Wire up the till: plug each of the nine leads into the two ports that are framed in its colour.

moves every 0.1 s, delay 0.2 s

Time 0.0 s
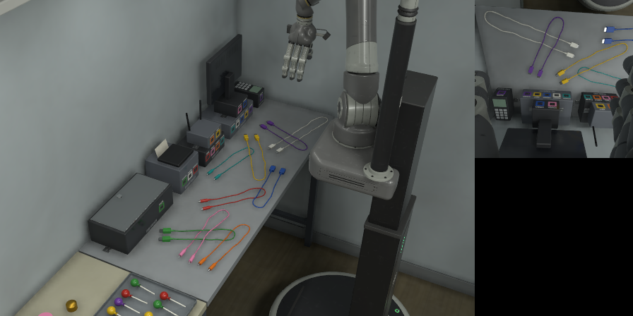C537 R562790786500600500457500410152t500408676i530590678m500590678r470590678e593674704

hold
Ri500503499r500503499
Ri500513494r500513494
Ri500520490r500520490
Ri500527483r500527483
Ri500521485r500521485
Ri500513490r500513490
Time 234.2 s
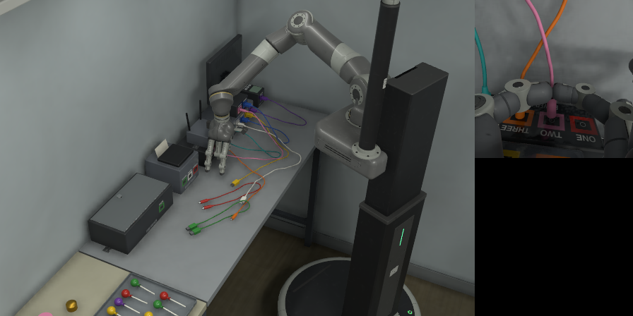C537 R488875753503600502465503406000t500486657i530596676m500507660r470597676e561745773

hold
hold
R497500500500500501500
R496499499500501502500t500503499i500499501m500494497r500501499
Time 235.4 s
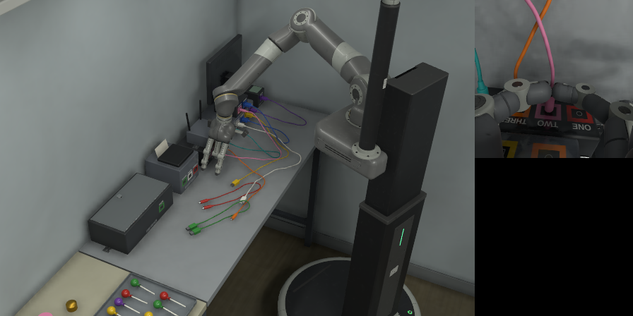C537 R485874752493600506461503408000t500485659i530601673m500508660r470601673e563744774

hold
Ri500502498r500502499
Ri500502499
Ri500502499
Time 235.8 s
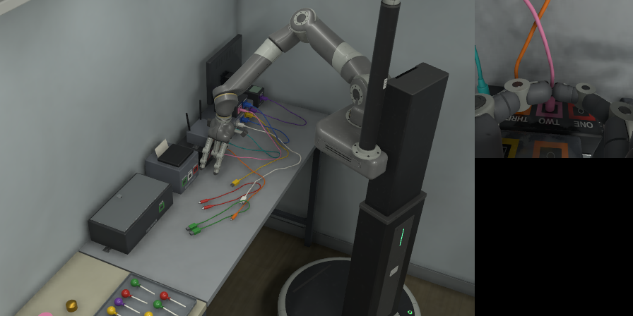C537 R485874752493600506460503408000t500485659i530605671m500508661r470606671e563744774

hold
R493498503
hold
R495499502
R497499501
R499499500
R500499500500500500500t500503498i500501499r500501499
Rt500502498i500505497m500499498r500505496
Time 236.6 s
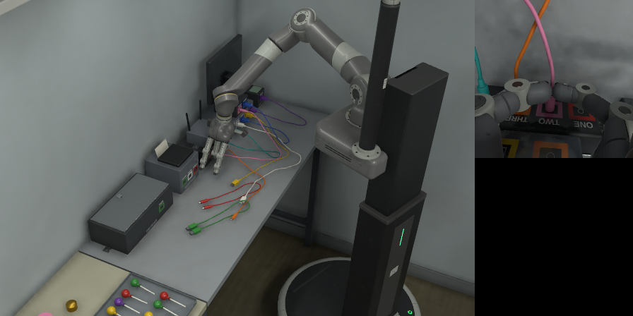C537 R485874752492599506460503408000t500485659i530607670m500508661r470607670e563743774

R500500500t500499499i500512492m500504499r500512491
Rt500497499i500516488m500507499r500515489
Rm500507501
Rt500497500i500507494r500507494
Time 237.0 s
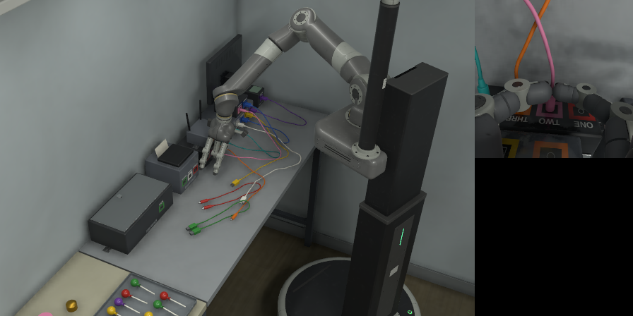C537 R485874752492599506460503408000t500485658i530612667m500509660r470612666e563743774

Rm500502500
hold
hold
hold
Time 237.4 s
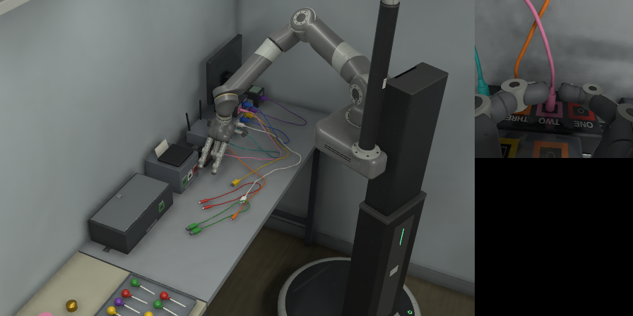C537 R485874752492599506460503408010t500482657i530624657m500515660r470624657e563743774

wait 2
R501497499
R502493499t500496500m500504500
R504488497500499500500t500493500m500507500
R507483495500497500500
R511482490499490501500
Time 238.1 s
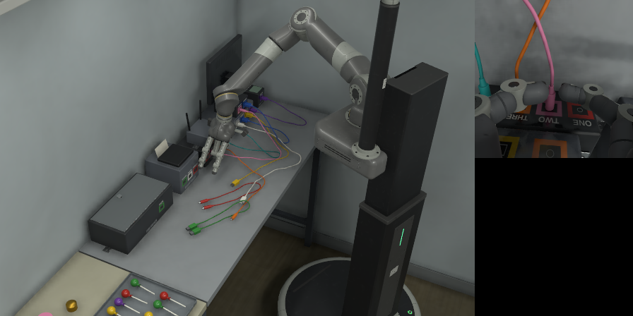C537 R485872752492599506460503408012t500481657i530624657m500516660r470625657e564742774

R515484484499483501500e515486504
R517490479498476501500e514491504
R517495476498470501500e512494504
R516499474497467501500
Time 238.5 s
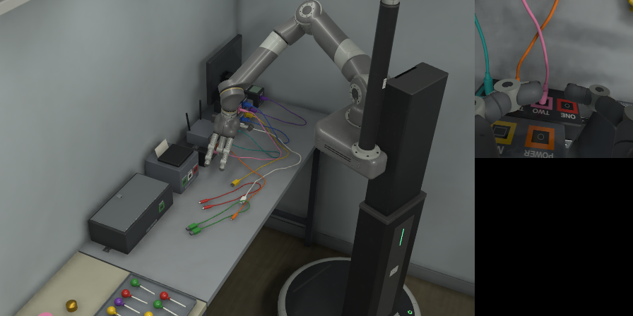C537 R490865747490599504474501403023t500476657i530624657m500522660r470625657e568735775

R516500474497467501500
R517501474497467500500
R516502474497467500500e502503502
R514505475497469499500e499507502
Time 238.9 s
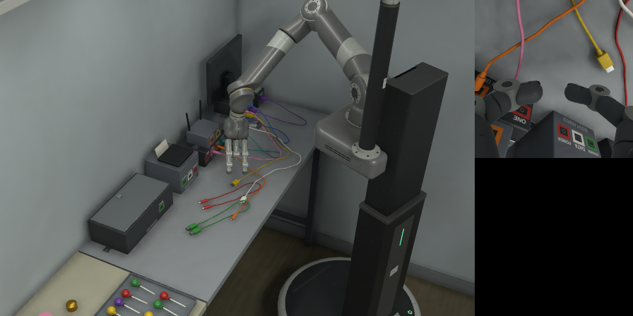C537 R497864736488599495522498402024t500475657i530624657m500522660r470625657e573733776

R513508478497472499500e496509501
R510509484498480499500e496508501
R506507490499487500500
R503504495499494500500
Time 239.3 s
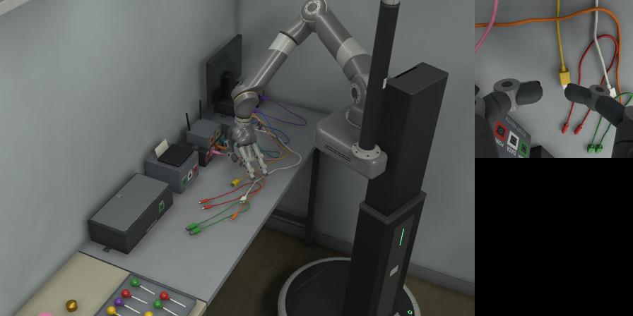C537 R504866725493599487564494423024t500475657i530624657m500522660r470625657e572735776

hold
hold
hold
R500505500500499500500t500505500m500496500
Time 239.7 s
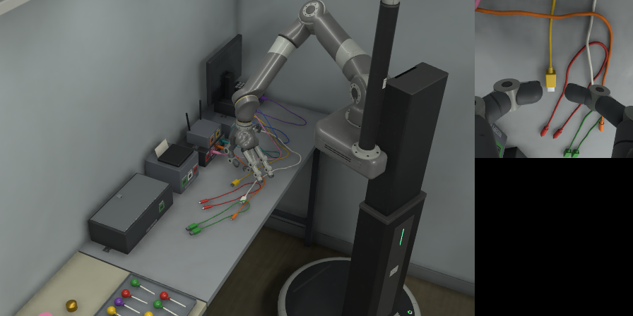C537 R505868722495599485573493432024t500475657i530624657m500522660r470625657e571737776

R499511500500497500500t500506500m500495500
R499518500501496499500
R499523500501497499500t500499500m500499500
R499522499500498500500t500500499i500498502m500497499r500498503
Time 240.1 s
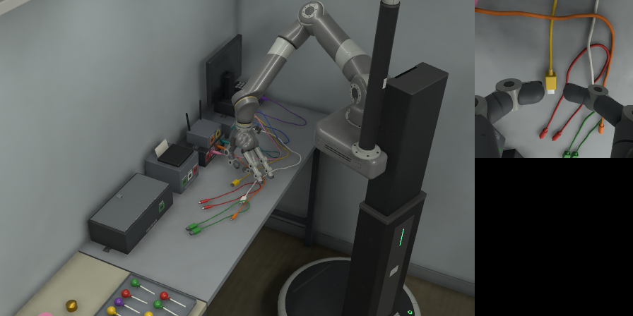C537 R505870722495599485574493433018t500478657i530624657m500520660r470625657e570738776

R500518500t500501500i500501500m500498500r500500501
R500513500t500501500i500500501m500498499
R500510500t500503499i500496503m500496498r500496503e498511501
R500507501t500500501i500500499m500499500r500500499
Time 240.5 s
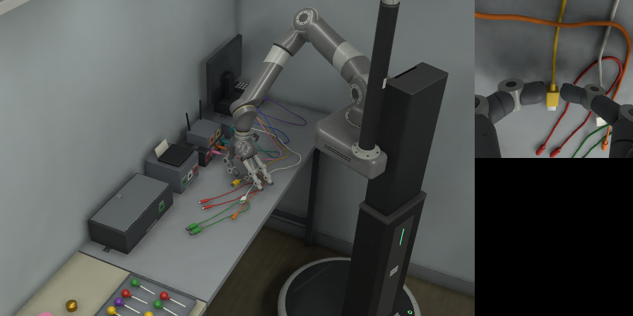C537 R505880722497599485576493436014t500480657i530624657m500516659r470624657e566744776

R500504501t500502499i500499501m500497499r500501499
Rt500500501i500503498m500501501r500506495
Rt500501501m500502501r500505496
Rt500503501i500501499m500498501r500504496
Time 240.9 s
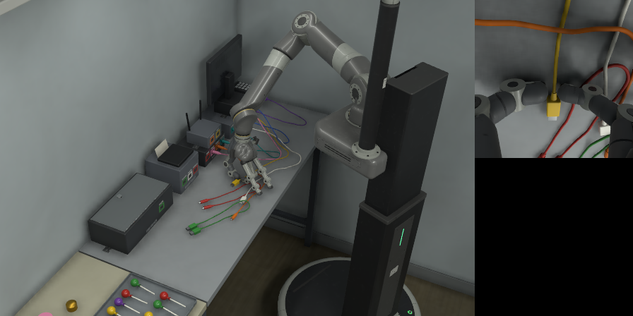C537 R505883722497599485576493436010t500481657i530623658m500514659r470619662e565747776

Rt500504501m500496501r500502498
Rt500505501
Rt500504500m500495500
Rt500504500m500495500
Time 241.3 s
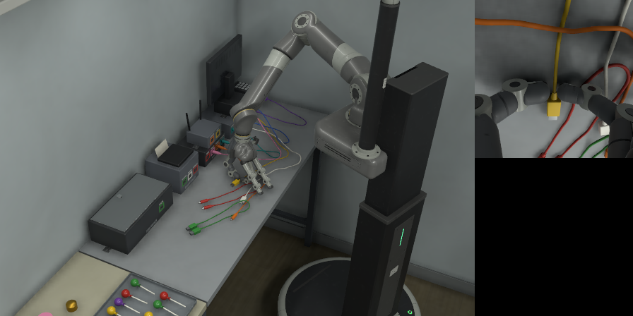C537 R505883722496599485576493436006t500484657i530623659m500513660r470624658e565747776

Rt500504500
Rt500500499m500498499
Rt500503498i500501499m500494496r500496503
Ri500498502r500493506
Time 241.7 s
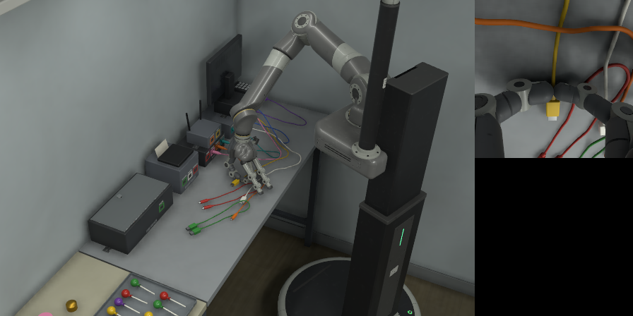C537 R505883722497599485576493436000t500488658i530621660m500509661r470624657e565747776

R500496500i500496503m500494497r500492506
R500490500t500502499i500495504m500496498r500492506
R500487500r500492506
R500488500i500496503r500493505
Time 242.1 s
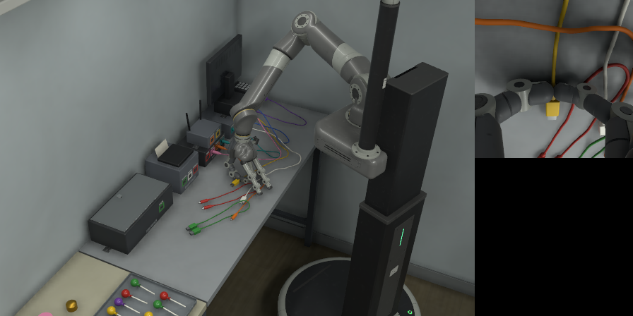C537 R505882722497599485576493436000t500487658i530619662m500509660r470618662e565747776

R500493500r500494504
hold
Ri500498501
hold
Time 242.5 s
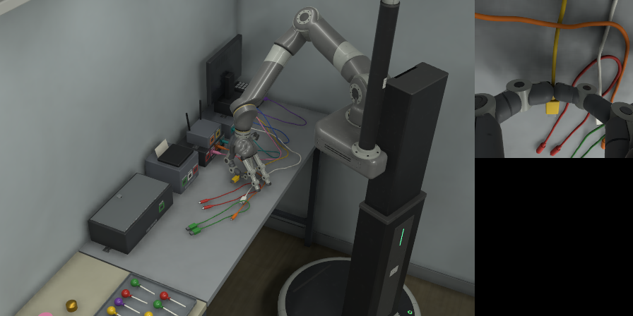C537 R505878722496599485576493435000t500487658i530614666m500509660r470609668e567743776

R500498500i500498501
R500493503499503501500i500496502
R501487507497507503500
R501480513496514505500i500497502
R500475519495521505500e539490514
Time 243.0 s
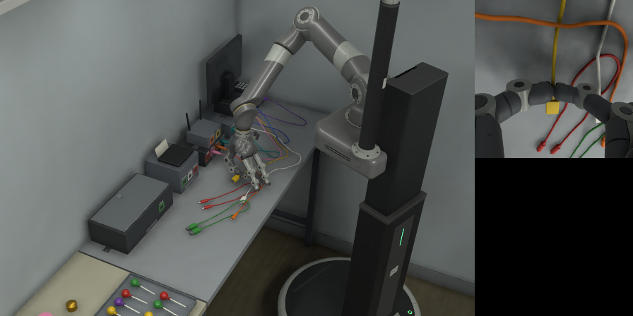C537 R505877723496599485575493434000t500487658i530610668m500509660r470608669e568742776

R498475525496528505500m500495498e540490512
R497478530498533503500t500503499i500498501r500497502e533487507
R496484532500535501500i500496502m500495497r500496502e520488502
R495490532501536498500e510490500
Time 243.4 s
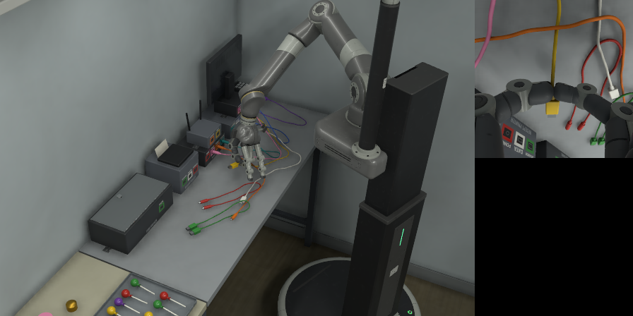C537 R504867730483597482552493415000t500487658i530607670m500509660r470608669e583738781

R495493533500536497500i500499500e505493499
R494494533500536497500i500501499r500501499e503495499
R495494530500533497500i500503499r500503499e500497499
R495494526500527498500i500503499e499498499
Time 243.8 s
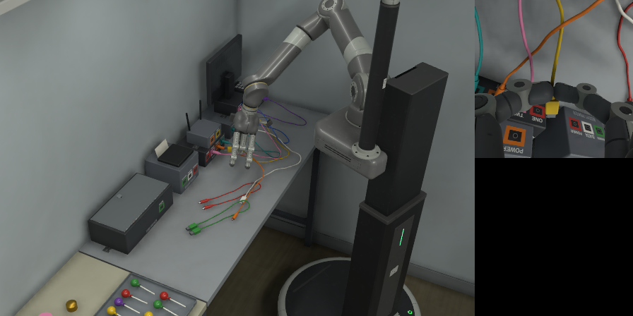C537 R502861745478597493500493400000t500487658i530604672m500509660r470604671e589733782

R496496518501519498500i500502499r500502499e498499499
R497498511500512499500e497500499
R498499505500506500500m500495497e499501500
R499499502
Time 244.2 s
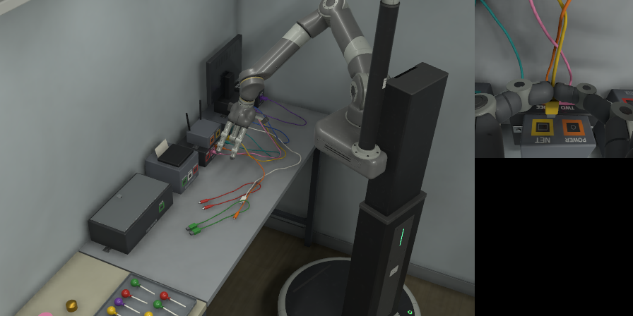C537 R500859756481598502460494409000t500487658i530607670m500509660r470607670e589733781

hold
Ri500498501r500498501
Rt500502499i500499501m500496498r500499501
R500500500
R498500501500500499500r500501500
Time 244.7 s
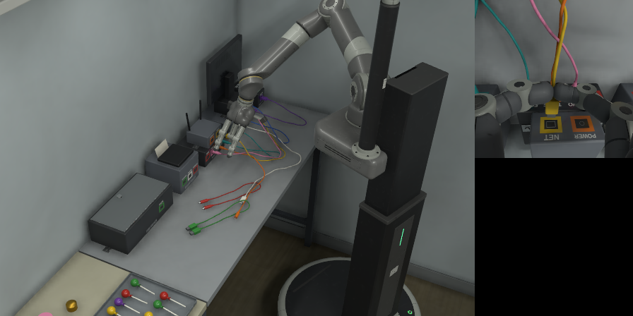C537 R500859758481598503455494411000t500487658i530606670m500509660r470606670e589733782

R496500502500499499500
R493500504500499498500i500501499r500500499
R491500505501499498500r500501499
R492499504501499498500r500500499
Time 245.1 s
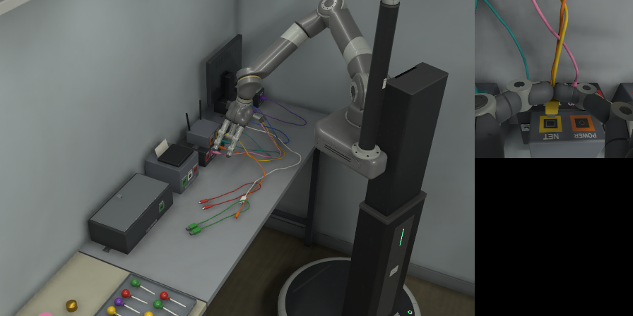C537 R499859758482598503456494411000t500487658i530607671m500509660r470607670e588733781

R495499502
R498500501500499499500
hold
hold
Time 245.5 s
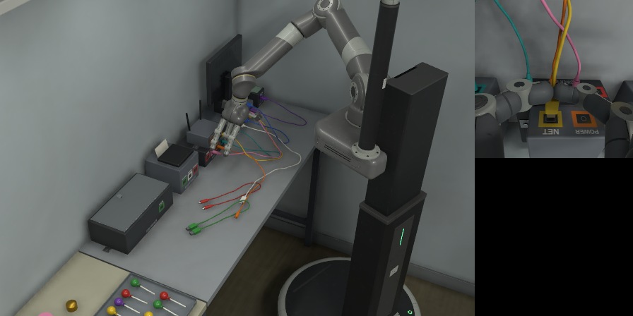C537 R496859760484599503457496410000t500487658i530607670m500509660r470607670e584733780

hold
R499499501
R498499501500501501500
R497500501
R497500502
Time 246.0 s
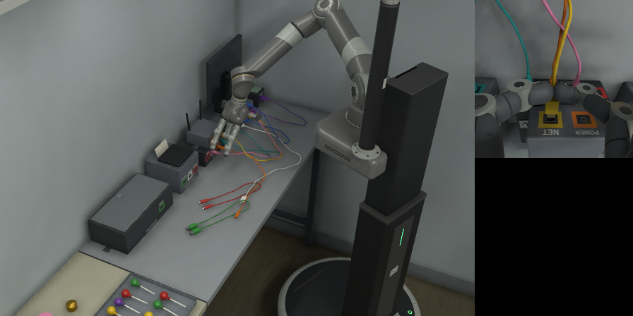C537 R496859760485599503457496410000t500487658i530607670m500509660r470607670e584734780

R497500502
R497500502
R497500501
R497499501
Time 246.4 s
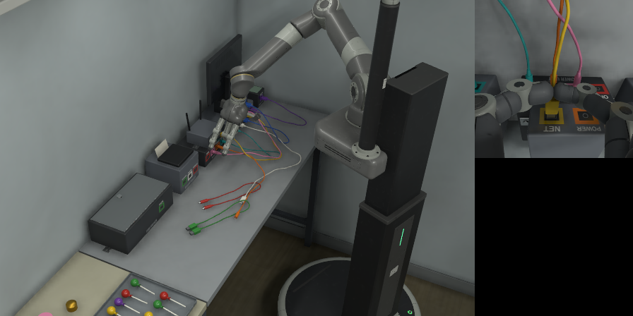C537 R494859761484599503456496410000t500487658i530607670m500509660r470607670e584734780

hold
Rt500503498i500499501m500495497r500499501
Ri500497502r500497502
Ri500496502
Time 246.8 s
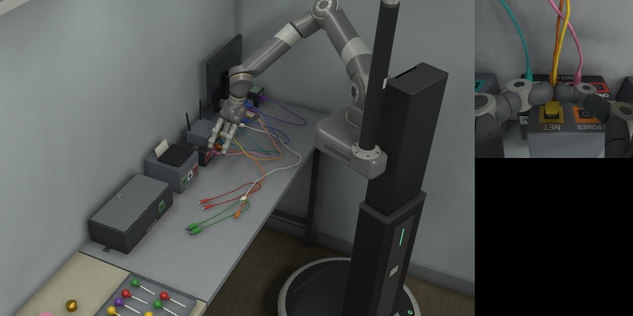C537 R493859761484599503456496410000t500487658i530607670m500509660r470607670e583734780

hold
R498500501500499500500i500499500
R496501501499498499500
R494500503500497499500i500499501r500498501
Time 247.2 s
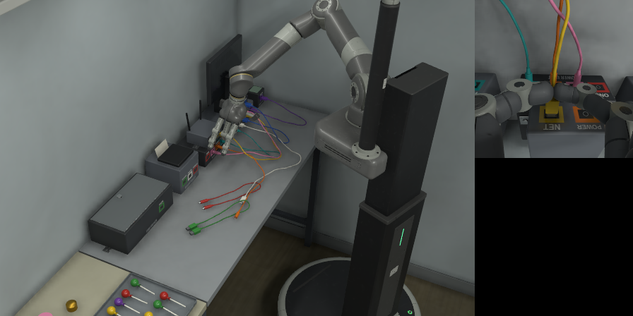C537 R493859761484599503456496410000t500487658i530603672m500509660r470604671e583734780

R491499504
R490499504500499499500r500499501
R489499505i500501500
R490499505t500503498m500496498r500501499
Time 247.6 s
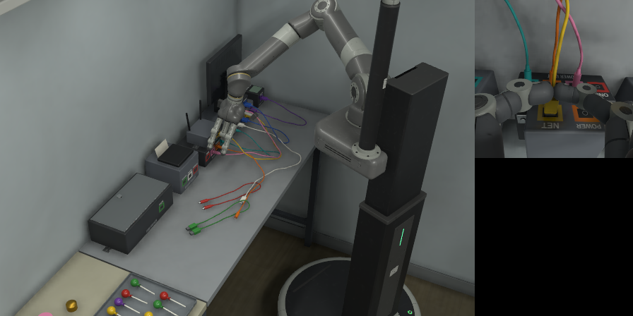C537 R492859762485599502459496409000t500487658i530603672m500509660r470603672e581735780

R490498504501499501500i500502499r500502499
R492499503
Ri500502498r500503499
hold
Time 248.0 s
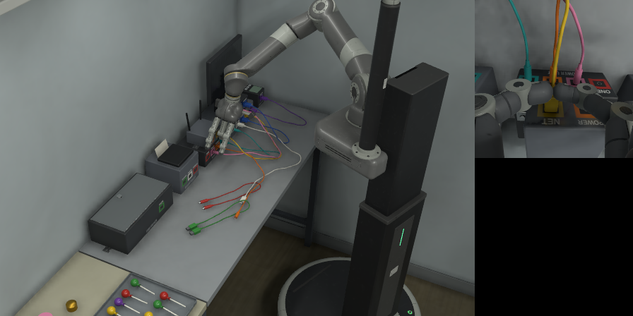C537 R490859763486599502459496409000t500487658i530605672m500509660r470604671e580736780

Rr500501499
Ri500502499
R496499501r500501499
R499499500
R500499500
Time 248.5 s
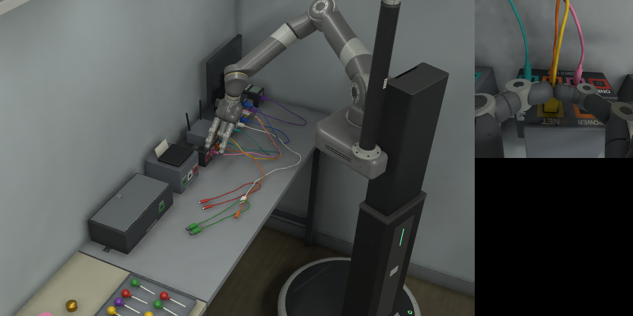C537 R490859763486599502459496409000t500487658i530607670m500509660r470606670e580736779

R500500501
R500500501t500501499i500504497m500499499r500505497
Rt500498499i500512492m500503499r500512492
Rt500496500i500514489m500506500r500516488
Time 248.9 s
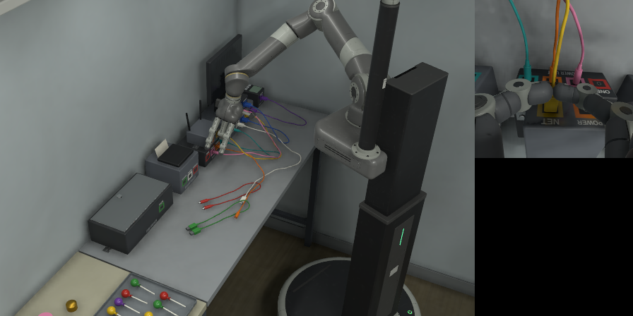C537 R490859763485599503459496409000t500487658i530608670m500509660r470607670e580735780

Rt500496500i500512490m500506500r500512490
Rt500496500i500507494r500507494
Rt500497500
Rt500499500
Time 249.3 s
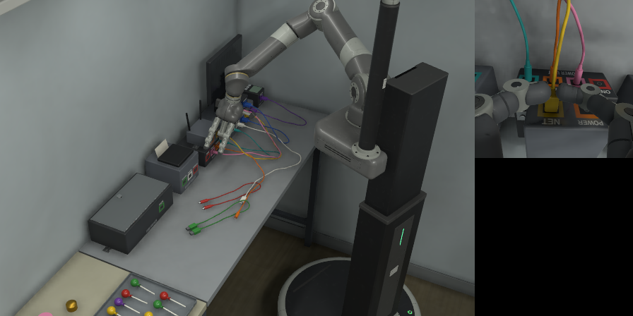C537 R490859763485599503460497409007t500484658i530621660m500514660r470622659e580735780

hold
hold
Rt500501500
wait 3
R501497499e502501501
R502493498t500496500m500504500
R504489496500499500500t500493500m500507500
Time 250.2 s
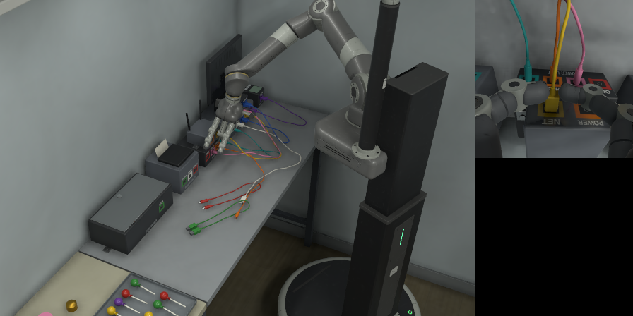C537 R490859763486599503460497409010t500482658i530625657m500515660r470625657e580735780

R504485492500498500500
R502486481499494500500
R499489469499490500500
R494495456499485500500e486498494
